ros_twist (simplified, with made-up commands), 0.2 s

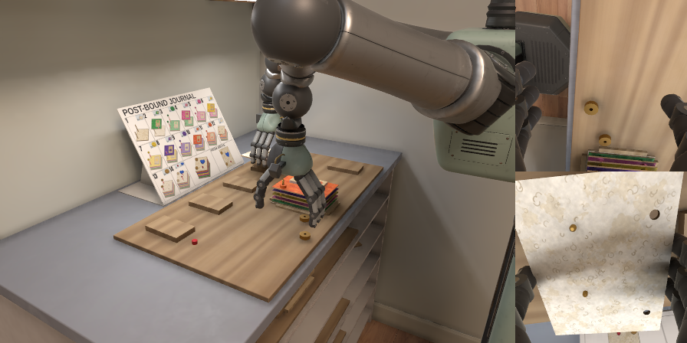R 637 -138 941, -1 0 -100, 11 99 0, 115, tips 0 -68 145, 23 64 147, 0 65 147, -23 65 147. L 374 267 991, 0 0 -100, 100 5 0, 113, tips 0 66 146, 23 -65 147, 0 -65 147, -23 -65 147. Base. Camera 49 948 1373, 47 -80 -37, -86 -51 1

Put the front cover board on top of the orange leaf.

right_twist: {linear: {x: -0.189, y: 0.088, z: 0.042}, angular: {x: 0.00, y: -0.01, z: 0.12}}
right_gripper: {position: 0.101}
right_thumb: {thumb_x: 0.000, thumb_y: 0.000, thumb_z: 0.000}
right_index: {index_x: 0.000, index_y: 0.000, index_z: 0.000}
right_middle: {middle_x: 0.000, middle_y: 0.000, middle_z: 0.000}
right_ring: {ring_x: 0.000, ring_y: 0.000, ring_z: 0.000}
left_twist: {linear: {x: 0.000, y: 0.000, z: 0.000}, angular: {x: 0.00, y: 0.02, z: 0.71}}
left_gripper: {position: 0.097}
left_thumb: {thumb_x: 0.000, thumb_y: -0.019, thumb_z: 0.001}
left_index: {index_x: 0.000, index_y: 0.031, index_z: 0.001}
left_middle: {middle_x: 0.000, middle_y: 0.034, middle_z: 0.001}
left_ring: {ring_x: 0.000, ring_y: 0.037, ring_z: 0.001}
cmd_vel: {linear: {x: 0.000, y: 0.000}, angular: {z: 0.00}}
